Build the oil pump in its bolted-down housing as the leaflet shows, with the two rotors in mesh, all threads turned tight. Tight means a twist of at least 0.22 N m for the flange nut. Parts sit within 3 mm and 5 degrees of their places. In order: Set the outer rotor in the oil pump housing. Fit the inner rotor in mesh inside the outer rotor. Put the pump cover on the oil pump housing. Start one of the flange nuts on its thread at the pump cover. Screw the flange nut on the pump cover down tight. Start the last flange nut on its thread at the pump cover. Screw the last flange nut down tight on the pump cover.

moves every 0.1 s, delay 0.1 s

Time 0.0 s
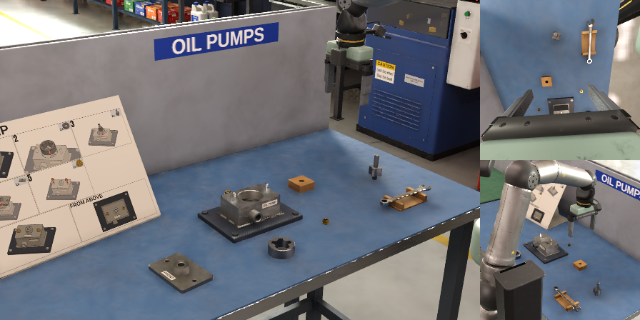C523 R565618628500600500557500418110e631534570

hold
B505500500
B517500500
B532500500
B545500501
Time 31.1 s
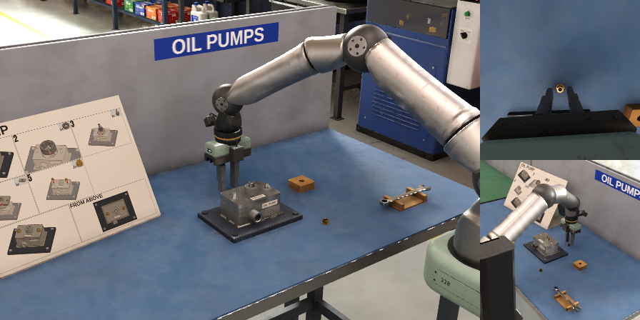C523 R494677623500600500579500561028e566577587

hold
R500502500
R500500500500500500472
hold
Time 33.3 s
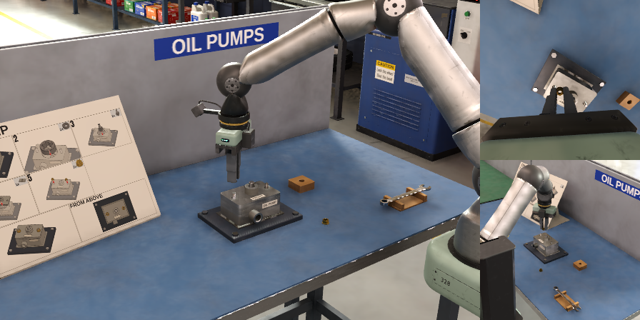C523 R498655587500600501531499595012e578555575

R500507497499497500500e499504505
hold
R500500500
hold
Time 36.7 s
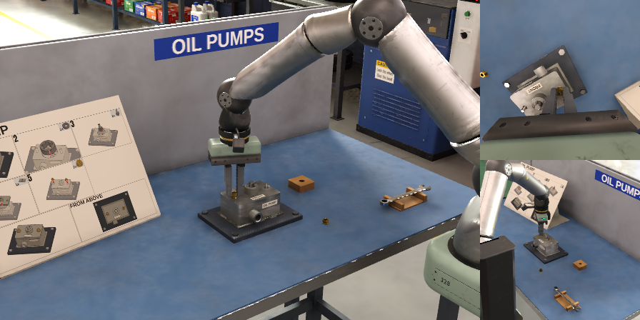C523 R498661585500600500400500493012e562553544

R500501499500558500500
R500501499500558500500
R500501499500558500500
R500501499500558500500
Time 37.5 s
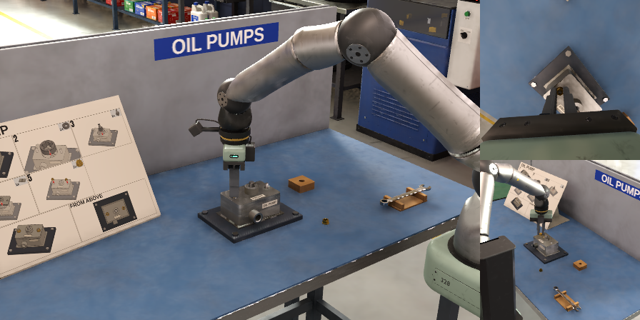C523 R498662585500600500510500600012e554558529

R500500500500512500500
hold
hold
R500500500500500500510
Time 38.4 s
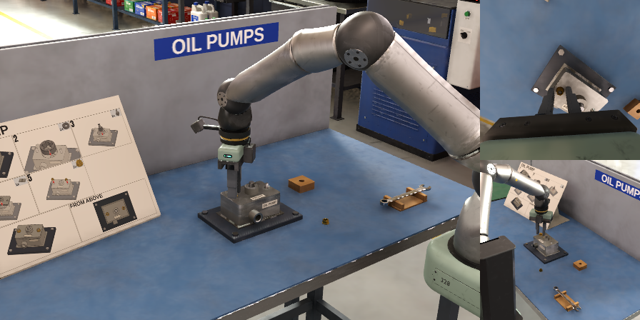C523 R498662585500600500525500597022e553560527

R500500500500465500500
R500499500500452500500
R500499500500445500500
R500500500500442500500
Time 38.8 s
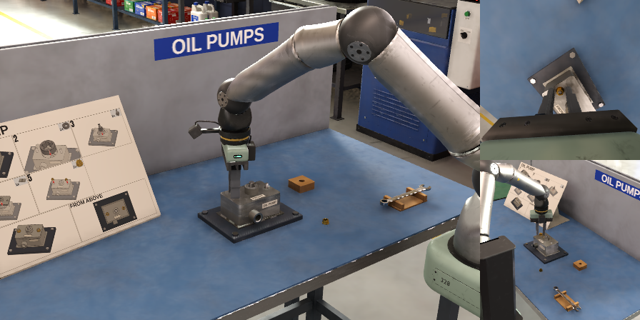C523 R498661584500600500477500597022e555557531

R500500500500442500500
R500500500500442500500
R500500500500442500500
R500500500500442500500
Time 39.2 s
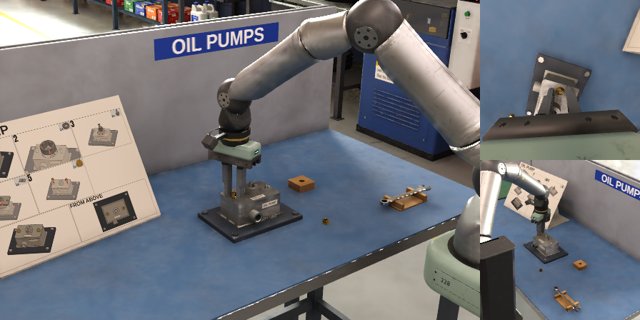C523 R498661584500600500410500544022e559554538

R500500500500442500500
R500500500500442500500
R500500500500442500500
R500500500500442499500
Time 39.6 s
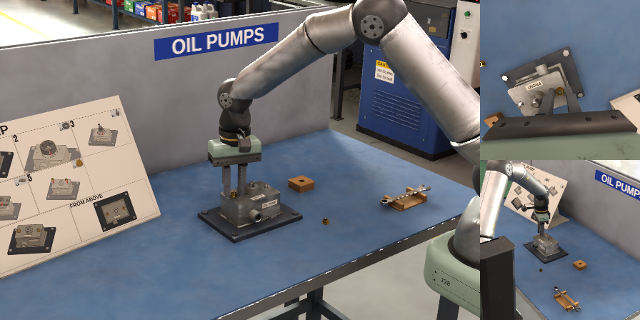C523 R498661584500600500410500457022e563553545

R500500500500441499500
R500500500500442500500
R501500501500442500500
R501500500500442500500
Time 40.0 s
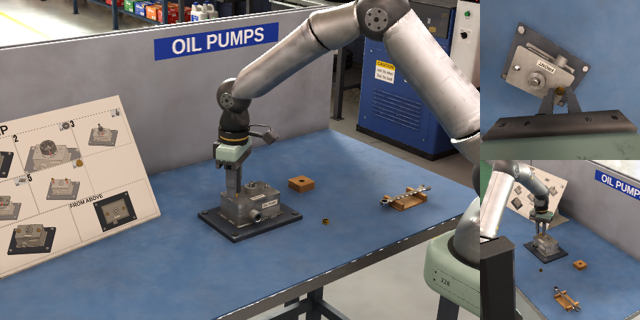C523 R498662584500600500477500403022e566552552

R500500500500442500500
R500500500500442500500
R500500500500442500500
R500500500500442500500
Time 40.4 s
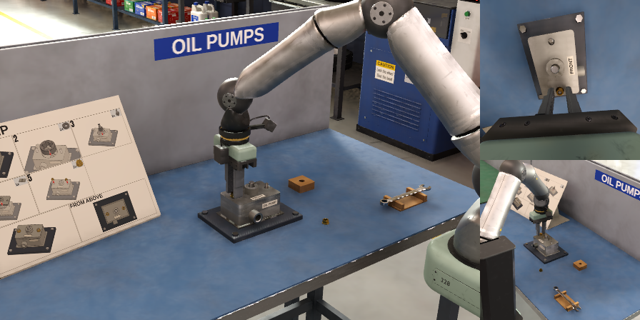C523 R498661585500600500561500421022e569552559

R500500500500442500500e507504520
R500500500500441500500
R500500500500442500500
R500500500500442500500
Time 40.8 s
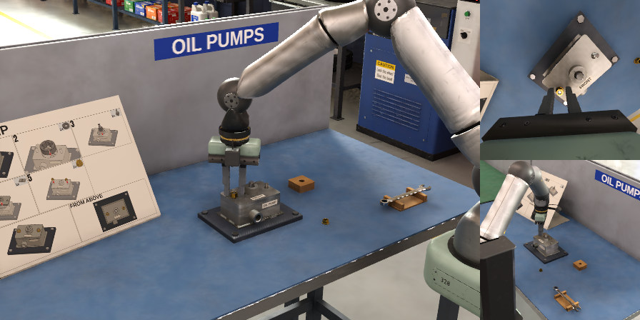C523 R498661585500600500600500498022e572554567

R500501500500442500500
R500500500500442500500
R500500500500444500500
R500500500500459500500
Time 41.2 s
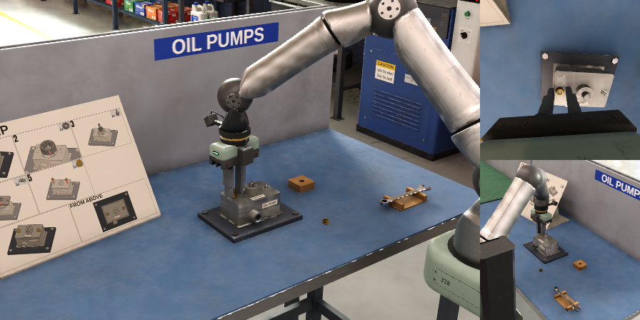C523 R498661584500600500564500577022e575556574

R500500500500476500478
R500500500500488500500
hold
hold
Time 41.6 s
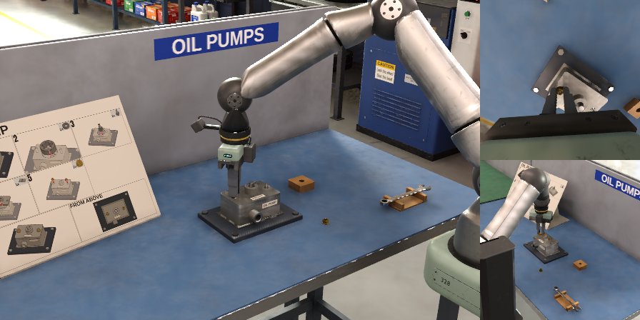C523 R498661585500600500525500597012e577558578

R500501500500504500500
R500501500500519500500
R500501500500536500500
R500501500500548500500
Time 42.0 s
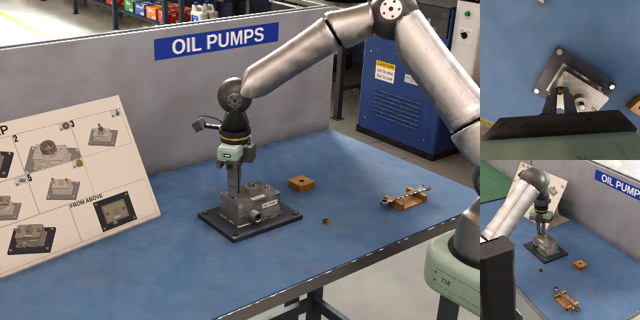C523 R498661584500600500537500593012e576557576

R500501500500555500500
R500501500500558500500
R500501500500558500500e494496486
R500501500500558500500
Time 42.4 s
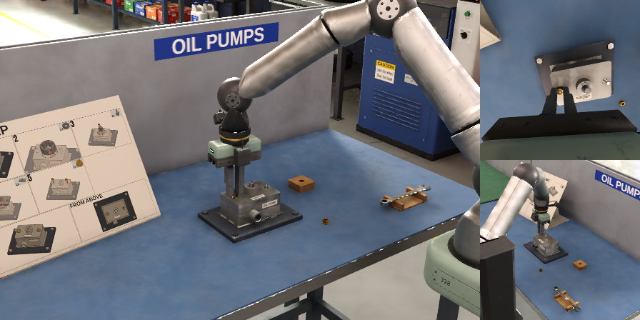C523 R498661584500600500592500538012e573555569

R500501500500558500500
R500501500500558500500
R500501500500558500500
R501501500500559499500
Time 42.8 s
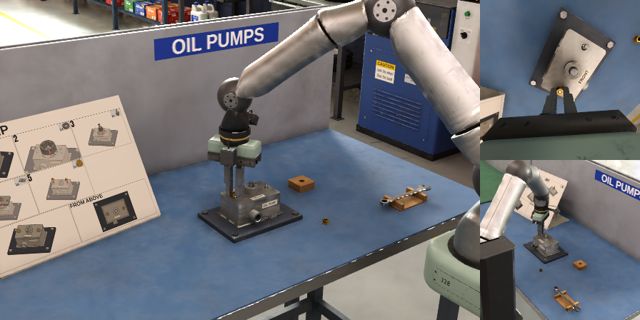C523 R498661584500600500588500452012e570553563

R501501500500558499500
R501501500500558500500
R501501500500559500500
R501501500500558500500
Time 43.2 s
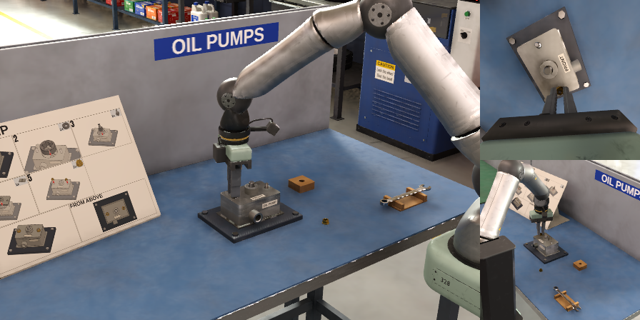C523 R498661585500600500517500402012e567552555

R501501500499558500500
R501501499499558499500
R501501499500558499500
R501501499500558500500e494502487
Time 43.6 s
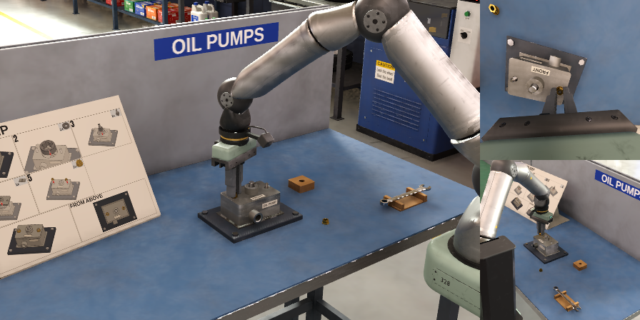C523 R498661585500600500434500425012e564552548

R501501499500558500500
R500501499499558500500
R500501499499558500500
R500501499500558500500
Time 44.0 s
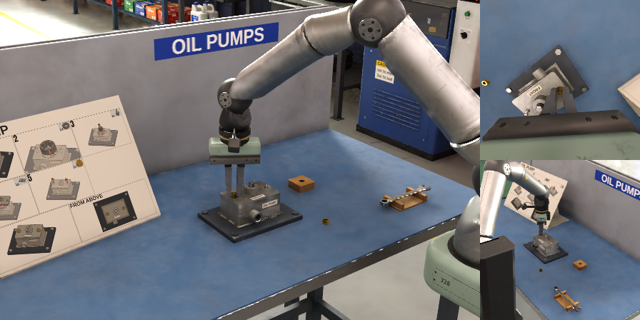C523 R498662585500600500400500504012e561554541

R500501499500558500500
R500501499500558500500
R500501499500559500500
R500501499500558500500
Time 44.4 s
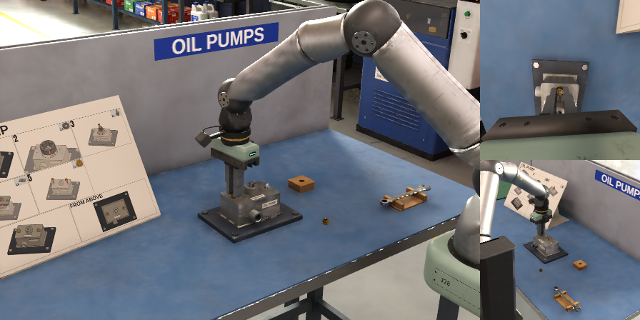C523 R498662585500600500441500580012e557556534

R500501499500555500500
R500501500500541500500
R500501500500525500510
R500501500500512500500
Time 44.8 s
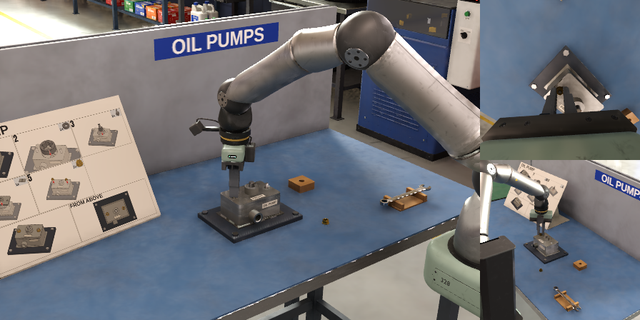C523 R498662585500600500515500599012e553560527

hold
hold
hold
hold
R500500500500482500500
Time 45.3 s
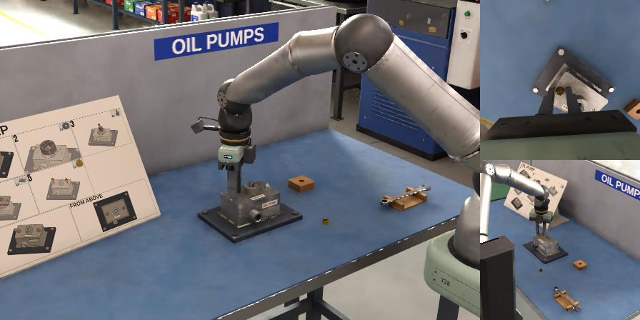C523 R498662585500600500525500597022e553560526

R500500500500462500500
R500500501500451500500
R500500500500445500500
R500499500500442500500
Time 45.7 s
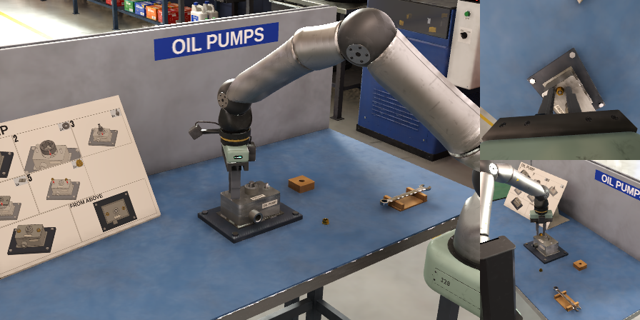C523 R498662585500600500478500597022e555558530

R500499500500442500500
R500500500500442500500
R500500500500442500500e509494520
R500500500500442499500
